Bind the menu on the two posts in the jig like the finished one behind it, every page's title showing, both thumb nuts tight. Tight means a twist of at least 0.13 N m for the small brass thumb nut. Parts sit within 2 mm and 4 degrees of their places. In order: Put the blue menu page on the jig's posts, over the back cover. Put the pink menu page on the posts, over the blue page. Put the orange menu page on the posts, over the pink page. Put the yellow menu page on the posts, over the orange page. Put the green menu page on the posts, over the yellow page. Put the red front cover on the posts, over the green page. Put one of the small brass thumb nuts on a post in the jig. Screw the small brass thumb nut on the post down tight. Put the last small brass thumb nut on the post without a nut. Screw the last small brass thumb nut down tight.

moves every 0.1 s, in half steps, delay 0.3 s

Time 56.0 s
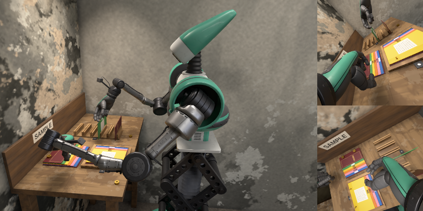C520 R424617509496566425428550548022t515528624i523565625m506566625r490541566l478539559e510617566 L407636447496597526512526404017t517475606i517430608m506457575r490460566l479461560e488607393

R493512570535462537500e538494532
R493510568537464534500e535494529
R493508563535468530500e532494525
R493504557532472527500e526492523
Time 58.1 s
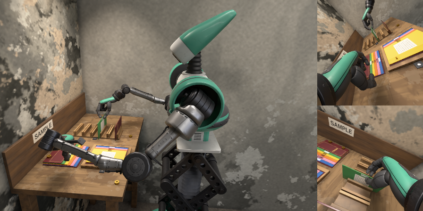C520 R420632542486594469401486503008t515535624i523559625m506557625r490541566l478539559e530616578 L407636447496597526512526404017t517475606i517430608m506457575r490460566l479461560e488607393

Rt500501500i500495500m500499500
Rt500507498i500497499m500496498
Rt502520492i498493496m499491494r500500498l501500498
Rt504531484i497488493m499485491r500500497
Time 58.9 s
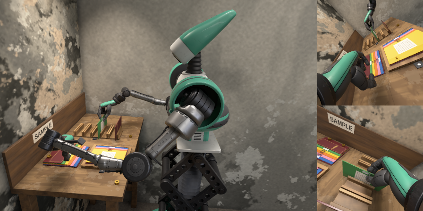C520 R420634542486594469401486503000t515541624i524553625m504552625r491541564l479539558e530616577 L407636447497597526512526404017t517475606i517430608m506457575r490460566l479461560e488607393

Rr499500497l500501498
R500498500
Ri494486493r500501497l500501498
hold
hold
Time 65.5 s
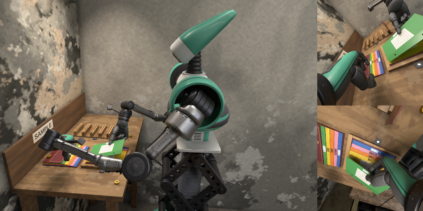C520 R446638477468534411510594532000t517541624i521554625m503550624r490543556l478542551e529630547 L407636447496597526512526404017t517475606i517430608m506457575r490460566l479461560e488607393

R504494499508496516500t495520491m499494497
R503494497508496518500i498490496m498495498
R502496499508496518500t495520491
R502494499508496518500t495519492m499493496
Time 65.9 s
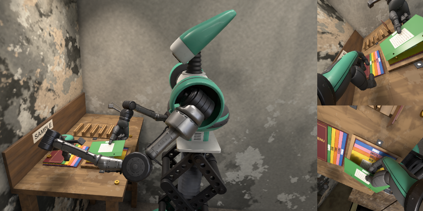C520 R447637477467535412500593537000t517540624i523553625m507551625r490543556l478542551e530630548 L407636447497597526512526404017t517475606i517430608m506457575r490460566l479461560e488607393

R502494499508496516500
R502492499507496515500
R502494499506498513500i499491496m500492496
R501498497505498509500
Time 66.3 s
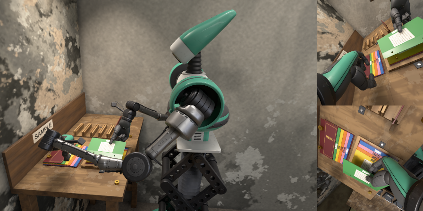C520 R447636477465536414486589543000t516540624i522553625m506552625r490543556l478542551e532630551 L407636447496597526512526404017t517475606i517430608m506457575r490460566l479461560e488607393

R502498499502500506500
R500498500t495519492i499492497m498494497
R500500500500500500500
hold
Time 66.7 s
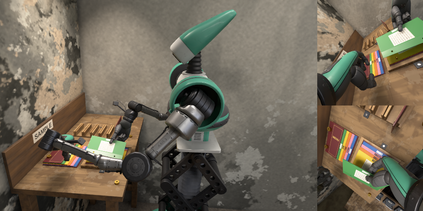C520 R447635477464537414479586546000t516540624i522553625m508552625r490543556l478542551e533630552 L407636447496597526512526404017t517475606i517430608m506457575r490460566l479461560e488607393

Rt495518492m500491496
hold
hold
R500500500499500496500m498492496
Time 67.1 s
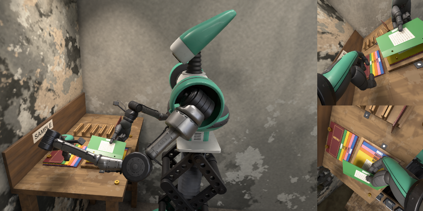C520 R447635477464537414479586546000t516541624i522553625m506552625r490543556l478542551e533630552 L407636447496597526512526404017t517475606i517430608m506457575r490460566l479461560e488607393

R498502501497502492500
R498504501496502489500
R498506501498502486500
R499506503497502484500
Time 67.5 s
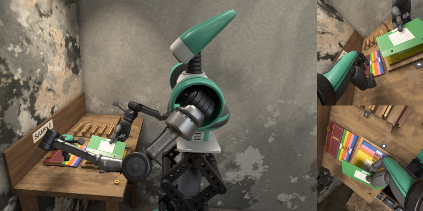C520 R447635477464537414482587545000t516541624i522553625m506552626r490543556l478542551e532630551 L407636447496597526512526404017t517475606i517430608m506457575r490460566l479461560e488607393

R499506503497502484500
R498506501496502487500
R498504501497502491500
hold
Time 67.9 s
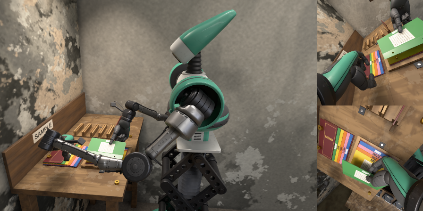C520 R447637477467539414493590543000t515541624i522553625m506552626r490543556l478542551e530630549 L407636447496597526512526404017t517475606i517430608m506457575r490460566l479461560e488607393

Rt495518492m499491495
hold
hold
hold
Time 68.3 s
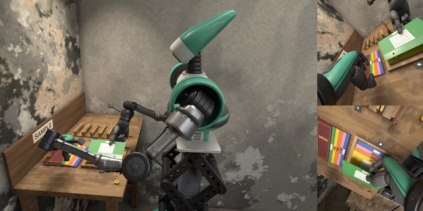C520 R447638477468539414497591542000t515541624i522553625m506552626r490543556l478542551e529630548 L407636447496597526512526404017t517475606i517430608m506457575r490460566l479461560e488607393

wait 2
R500502500499502498500
R500506500
R500512500
R500516500499500498500e504500507
R502516499499502498500e504500505
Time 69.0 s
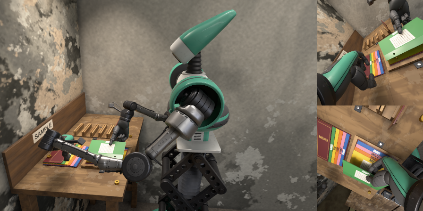C520 R447638477468539414498591542000t515540624i522553625m505552625r490543556l478542551e529630548 L407636447496597526512526404017t517475606i517430608m506457575r490460566l479461560e488607393

R500512500
R500512500
R500514500
R502512499t494518492i499492497m500491495
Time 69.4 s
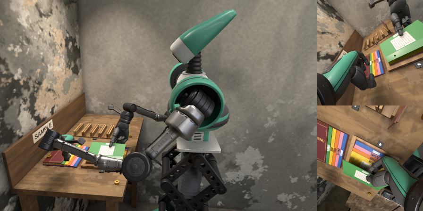C520 R447641477467539414499591541000t515540624i522553625m505552625r490543556l478542551e530630549 L407636447497597526512526404017t517475606i517430608m506457575r490460566l479461560e488607393

R500506500
R500502500
hold
hold
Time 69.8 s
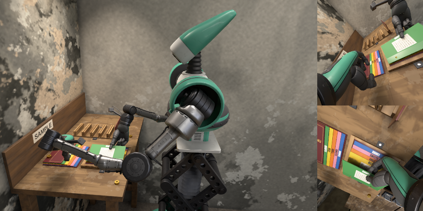C520 R447644477467539414499591541000t515540624i522553625m506552625r490543556l478542551e531630549 L407636447496597526512526404017t517475606i517430608m506457575r490460566l479461560e488607393

R501500502t495514495i499494498m500493497
R500500506t498505498i500498499m500498499
R502498512504500501500t500499500i500501500m500501500
R502498518506500500500i500501500
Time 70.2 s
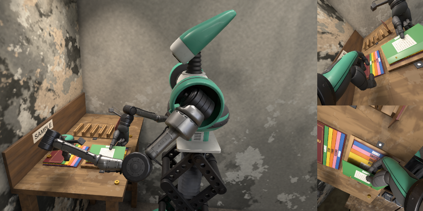C520 R447644477467539414499591542000t515540624i522553625m506552625r490543556l478542551e531630549 L407636447496597526512526404017t517475606i517430608m506457575r490460566l479461560e488607393

R503498522510500499500t501499500i500502500m500502500
R504496524513500500500t500498500i500502500m500502500
R501490523515498501500t500495500i500506500m500507500r500499501l500499501
R496480520516494503500t500491500i500509500m500510500r500499504
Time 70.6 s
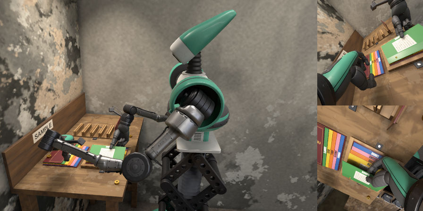C520 R447644479467542415499590544001t514538624i522555625m506554626r490543556l478542551e531630550 L407636446496597526512526404017t517475606i517430608m506457575r490460566l479461560e488607393

R489454516515490506500i501508500l500499504
R480430515514484510500m500505500r500499507
R473414513515480512500l501499506e431476508
R472410509515478514500r500499505l501499504e425472508
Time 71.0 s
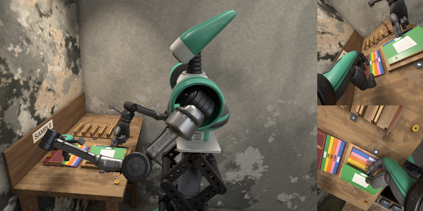C520 R447641484469551419497584554016t515531624i523563625m506563626r490542559l478541552e526628552 L407636447496597526512526404017t517475606i517430608m506457575r490460566l479461560e488607393

R477424508512482511500r500500502l501499504e437474502
R483446506509488508500r500500501
R490470501504494505500
R498490501
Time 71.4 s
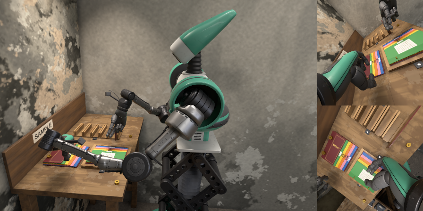C520 R442623487476557421481577561022t515529624i523565625m506566626r490540565l479539558e512623554 L407636447496597526512526404017t517475606i517430608m506457575r490460566l479461560e488607393

hold
hold
R500500500
hold
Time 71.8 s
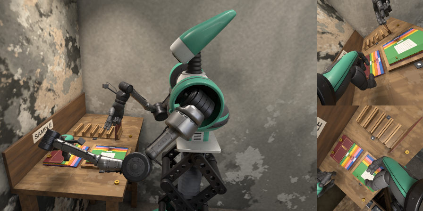C520 R440618488477558422476574562022t515529624i523565625m506566626r490541566l479539560e509622553 L407636447496597526512526404017t517475606i517430608m506457575r490460566l479461560e488607393

R500500500500498500500
R499502504501496502500
R499504511501490504500
R499508517501484508500e521506512
R498510526500478513500e532510515
R499512536503474516500e540510520
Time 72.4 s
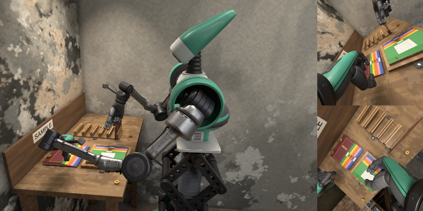C520 R440618488478558422474574562022t515529624i523565625m506566626r490541566l479539560e510622555 L407636446496597526512526404017t517475606i517430608m506457575r490460566l479461560e488607393

R500514546507468521500e547508527
R501514554509464527500e552506531
R502516563513462532500e557504534
R504516568518460534500e560500535
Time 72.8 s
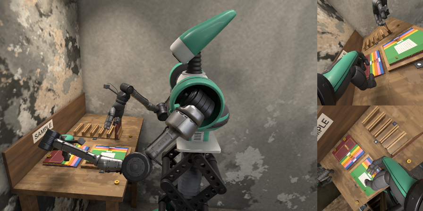C520 R440621495487558420456569557022t515529624i523565625m506566626r490541566l479539560e518623559 L407636447496597526512526404017t517475606i517430608m506457575r490460566l479461560e488607393

R507514571525460536500e562494534
R510510575530460539500e562490534
R510508577533460537500e562486534
R512506574535460537500e557484534
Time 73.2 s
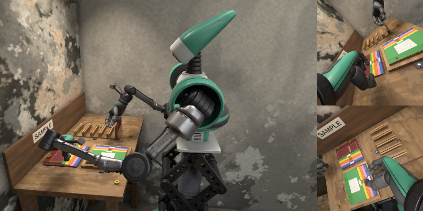C520 R441625509496565424427550547022t515529624i523565625m506566626r490541566l479539560e531623567 L407636447497597526512526404017t517475606i517430608m506457575r490460566l479461560e488607393

R510502570537464536500e552480531
R509500565538466532500e547480527
R508496556537470528500e539480523
R507494546531474524500e532482519
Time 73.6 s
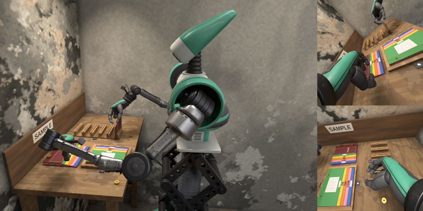C520 R443627526496581442406516529022t515529624i523565625m506566626r490541566l479539560e543620574 L407636447496597526512526404017t517475606i517430608m506457575r490460566l479461560e488607393

R506494536527480518500e524486515
R502494527520486515500
R501498516511492509500
R502500506505496503500
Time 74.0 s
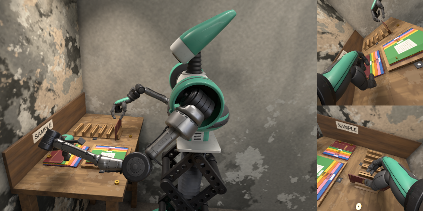C520 R445626538489592463401492509022t515529624i523565625m506566626r490541566l479539560e550616578 L407636447497597526512526404017t517475606i517430608m506457575r490460566l479461560e488607393

hold
hold
R500510500t500502500i500499500m500497500
R500524500t500505500i500496500m500494500
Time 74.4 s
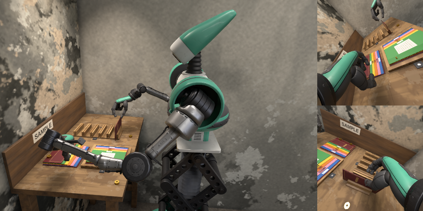C520 R445626541486594470401486503022t515529624i523565625m506566626r490541566l479539560e552615579 L407636447496597526512526404017t517475606i517430608m506457575r490460566l479461560e488607393

R500538500i500496500
R500546500t500505500i500495500m500494499
R500542500t500504500i500495500m500494499
R500530500t500504500i500495500m500495500
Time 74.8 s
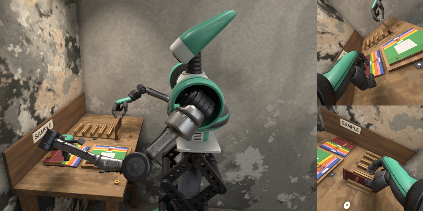C520 R445629541486594469401486503016t515532624i523563625m506562626r490541566l479539560e553615578 L407636447496597526512526404017t517475606i517430608m506457575r490460566l479461560e488607393

R502514499t500505500i500495500m500495500
Rt500505500i500495500m500495500
Rt500505500i500495500
Rt501506498i499497499m500497498
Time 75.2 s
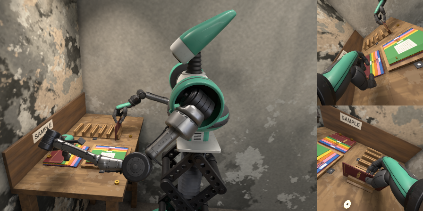C520 R445637541486594469401486503004t515537624i524557625m506555625r490541566l479539560e556616576 L407636447496597526512526404017t517475606i517430608m506457575r490460566l479461560e488607393

Rt502519492i498492496m499492495r500500498l500501498
Rt504530484i497487493m498486491r500500497l501500497
Rt504532483i497485493m498485491l501500497
Rm497484491r500500497l501500497
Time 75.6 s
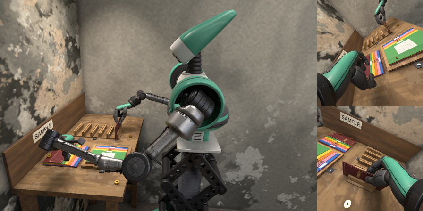C520 R445637541486594469401486503000t515539625i523554626m506553625r490541566l479539560e556616576 L407636447496597526512526404017t517475606i517430608m506457575r490460566l479461560e488607393

R500498500t503531484r500500497
R499486498t503530485l500500498
R499470496t503529486i495486494m498485492r500500497l500500498
R499458496499504496500
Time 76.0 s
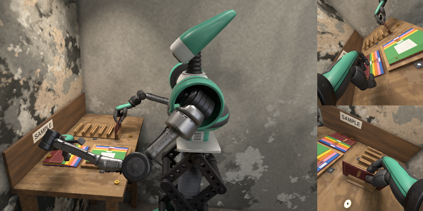C520 R445637541486594469401486503000t516541624i525553625m507552625r490540562l479539556e556616576 L407636447496597526512526404017t517475606i517430608m506457575r490460566l479461560e488607393

R498452494497506491500i495487494m499486492r499501497l500501498
R496456493492510482500
R494466489488516477500t504528486
R495476485486520475500r500501499l500501499
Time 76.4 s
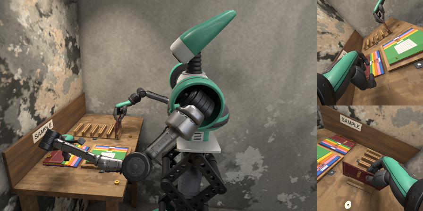C520 R445631540487594469401488505000t515540624i524553625m505552625r491540559l479539553e551616578 L407636447496597526512526404017t517475606i517430608m506457575r490460566l479461560e488607393

R497482478484522476500
R498490469482524478500
R499496465481526481500r500501499l500501499
R501500458482526483500
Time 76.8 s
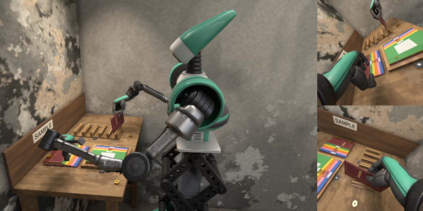C520 R444624537498592461402506518000t514540624i522554625m503551625r490542557l478541552e540617578 L407636447496597526512526404017t517475606i517430608m506457575r490460566l479461560e488607393

R501504453482526483500
R502506449482528483500
R501510447482528483500t503528487r500501500
R502510442482528485500
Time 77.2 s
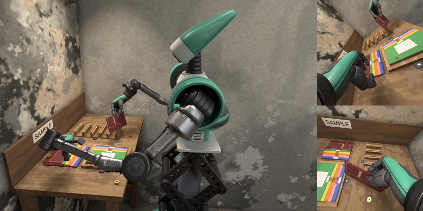C520 R444623528502585448409523534000t514540624i522554625m503551625r490542556l478542551e534620572 L407636447496597526512526404017t517475606i517430608m506457575r490460566l479461560e488607393

R504514442482528485500
R503514440482528485500
R503514438482528483500
R505516437480526483500
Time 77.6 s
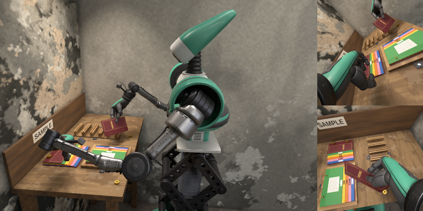C520 R445625516499577437422539548000t514540624i522553625m503551625r490543556l478542551e531625563 L407636447496597526512526404017t517475606i517430608m506457575r490460566l479461560e488607393

R505516437480526483500
R505516439482526483500
R505516439482526483500e498510461
R506518441479526482500e495502485
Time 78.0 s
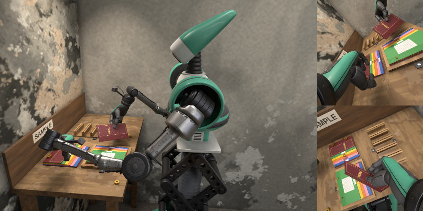C520 R445629502494567426438556556000t514540624i522553625m503551625r490543556l478542551e529629551 L407636447496597526512526404017t517475606i517430608m506457575r490460566l479461560e488607393

R503518446479526482500e491498499
R505516450480526483500e489496504
R505516452479526482500e494500494
R505514458479526482500t502528486i498486493e497500492
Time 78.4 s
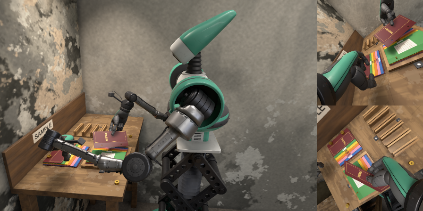C520 R446632489487557419458571557000t514540624i522553625m503551625r490543556l478542551e528630546 L407636446496597526512526404017t517475606i517430608m506457575r490460566l479461560e488607393

R505514463482524483500e501502489
R503514472482526483500e506502492
R504514480482526483500e508502497
R503510489485520488500e508502499
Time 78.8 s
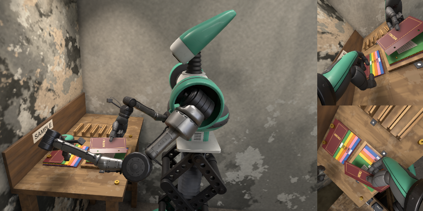C520 R446635479477547415479583551000t514540624i522553625m503551625r490543556l478542551e527630545 L407636447496597526512526404017t517475606i517430608m506457575r490460566l479461560e488607393

R503506495491516490500e506502504
R501502497
R500500500497502499500
hold
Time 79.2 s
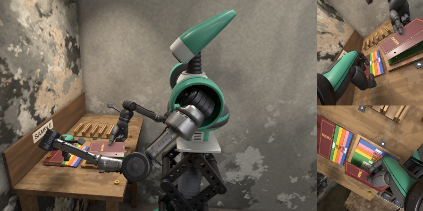C520 R446638475467540414497590543000t513541624i522554625m503551625r490543556l478542551e529631544 L407636447497597526512526404017t517475606i517430608m506457575r490460566l479461560e488607393

hold
hold
Rt502527487m502486492
hold
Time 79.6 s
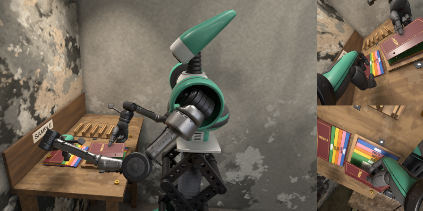C520 R446638475466539414499591541000t513541624i522554625m503551625r490543556l478542551e529631545 L407636447496597526512526404017t517475606i517430608m506457575r490460566l479461560e488607393

hold
R502502499503500501500
R501504497505500503500
R501508497508502506500
R499510498509502508500
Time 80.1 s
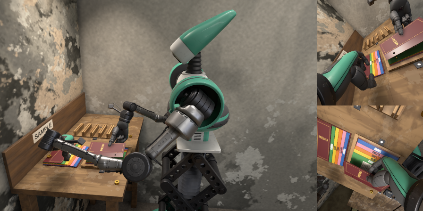C520 R446638475466539415499591542000t514541624i522553625m504552625r490543556l478542551e529631545 L407636447496597526512526404017t517475606i517430608m506457575r490460566l479461560e488607393

R501512497508500506500
R501514497508500506500
R499514498
R500514500
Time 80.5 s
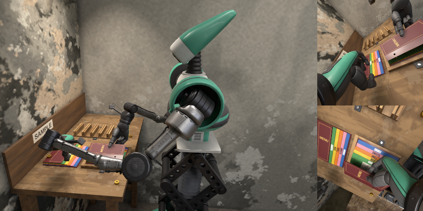C520 R446640474463542417496588547000t514541624i522553625m504552625r490543556l478542551e529631545 L407636447496597526512526404017t517475606i517430608m506457575r490460566l479461560e488607393

R500512500
R500508500
R501504502502502499500
hold
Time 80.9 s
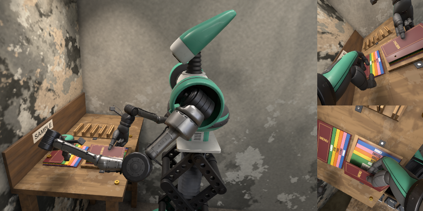C520 R446643474462544418494587549000t514541624i522553625m504552625r490543556l478542551e530631545 L407636447496597526512526404017t517475606i517430608m506457575r490460566l479461560e488607393

R500500500500500500500
hold
hold
R501498504t500521491i499489496m501489494
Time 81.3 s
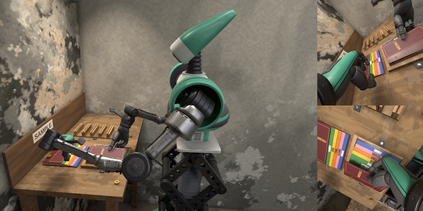C520 R446644474462545419495586550000t514541624i522553625m504552625r490543556l478542551e531631545 L407636446496597526512526404017t517475606i517430608m506457575r490460566l479461560e488607393

R502498506502500499500t500507498i500496499m500496499
R502498512506500500500t500499500i500501500m499500500
R502498520509500501500m498501500
R502498527511500501500t500499499i499502499m499502499
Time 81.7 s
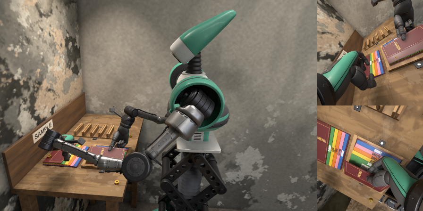C520 R446644474462544419495587550000t514540624i522554625m507552625r490543556l478542551e531631545 L407636446496597526512526404017t517475606i517430608m506457575r490460566l479461560e488607393

R505498528515500499500t500499499i499502499m499502499e489494518
R503496522515496501500t500495500i500506500m499507500r500499501l500499501
R501498516518492504500t501491500i501509500m501510500r500500503
R497496511520484508500i502507501m502509501r500499504l501498505
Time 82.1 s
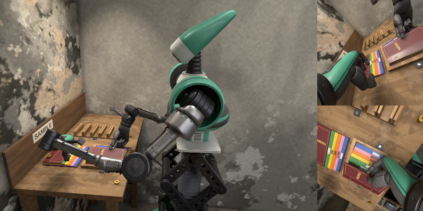C520 R446644478462550422495583556003t514537624i521556625m504554625r490543556l478542551e529630548 L407636447496597526512526404017t517475606i517430608m506457575r490460566l479461560e488607393

R493494511520478510500m502505500l501499504
R487492511521476512500m501502500r500497504l501499506
R484492514523474513500i501500500r500498504
R478490518524472515500r500499505l500499503
